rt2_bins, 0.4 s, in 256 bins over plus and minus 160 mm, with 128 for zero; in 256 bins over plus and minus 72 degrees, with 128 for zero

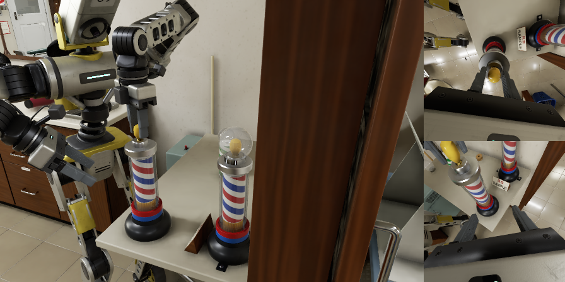R 446 -189 1036, 24 66 -71, 94 -34 1, 76. L 439 -51 1096, 0 0 -100, 100 -1 0, 35. Base. Camera 1098 -396 1399, -68 60 -42, 66 75 0

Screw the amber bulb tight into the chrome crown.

0 128 128 128 128 128 128 80 128 128 128 128 128 79 211 128 128 128
